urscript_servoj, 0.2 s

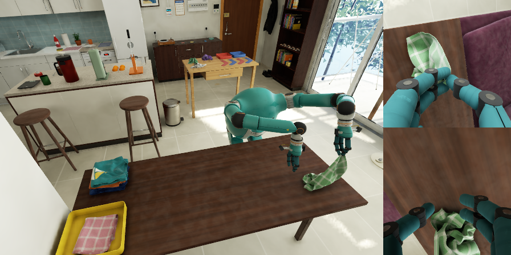R joints 137 49 -88 84 99 -84 -95, 603 -54 120, 21 -1 -98, -92 35 -20, 34, tips 0 -26 145, 12 25 147, -12 25 146. L joints 139 58 -78 74 -88 92 33, 665 156 233, 36 0 -93, 91 -24 35, 0, tips 0 6 146, 12 -3 147, -12 -3 147. Torso joints 313. Base. Camera 1253 -731 959, -81 14 -58, 20 98 -5
servoj([2.3995, 0.8513, -1.5406, 1.4681, 1.7227, -1.4645, -1.6629]) # right
rq_move(185) # right
set_thumb([0.000, -0.026, 0.145]) # right
set_index([0.012, 0.025, 0.147]) # right
set_middle([-0.012, 0.025, 0.146]) # right
servoj([2.4253, 1.0109, -1.3612, 1.2927, -1.5313, 1.6018, 0.5808]) # left
rq_move(255) # left
set_thumb([0.000, 0.006, 0.146]) # left
set_index([0.012, -0.003, 0.147]) # left
set_middle([-0.012, -0.003, 0.147]) # left
set_torso([0.313])
set_base([0.000, 0.000, 0.0000])

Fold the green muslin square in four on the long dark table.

rq_move(186) # right
set_thumb([0.000, -0.027, 0.145]) # right
set_index([0.012, 0.025, 0.146]) # right
servoj([2.4499, 1.0047, -1.3531, 1.2721, -1.5425, 1.6084, 0.5903]) # left
set_thumb([0.000, -0.009, 0.138]) # left
set_index([0.012, 0.009, 0.141]) # left
set_middle([-0.012, 0.009, 0.142]) # left
set_base([0.000, 0.000, 0.0001])
